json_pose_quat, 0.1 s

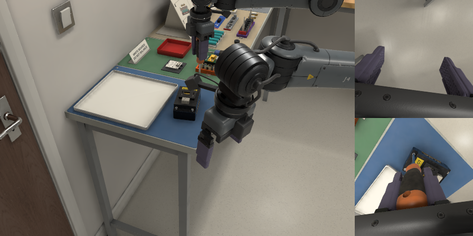R 387 -352 193, 0 0 -100, -23 97 0, 34. L 500 146 250, 5 -14 -99, -89 -46 2, 94. Base. Camera 704 599 742, -18 -74 -64, -97 25 -1
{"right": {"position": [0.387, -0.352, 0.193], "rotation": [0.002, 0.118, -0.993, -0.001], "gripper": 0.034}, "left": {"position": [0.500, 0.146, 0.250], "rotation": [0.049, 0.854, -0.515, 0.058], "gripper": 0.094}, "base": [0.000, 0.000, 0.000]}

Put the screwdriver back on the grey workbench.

{"right": {"position": [0.387, -0.352, 0.194], "rotation": [0.002, -0.100, -0.995, 0.003], "gripper": 0.000}}
